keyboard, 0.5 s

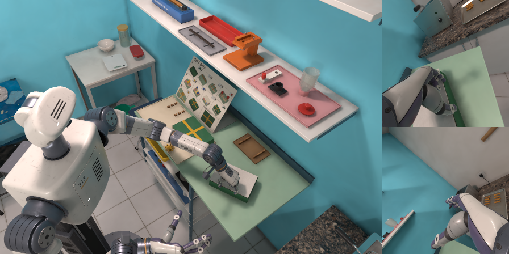R 14 820 345, 68 -3 74, 73 -8 -68, 96, tips 15 -12 123, 21 106 124, 4 106 125, -13 107 122, -28 104 102. L 190 1179 678, 0 100 0, -88 0 48, 45, tips 15 -5 125, 15 -86 126, 6 -44 74, -10 -40 66, -21 -39 59. Camera 1248, 1 74 68, 100 -1 0

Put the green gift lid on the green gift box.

L> d2 r1 w2 z3 thumb -1 9 -1 index 0 -9 -1 middle 0 0 2 ring 0 0 1
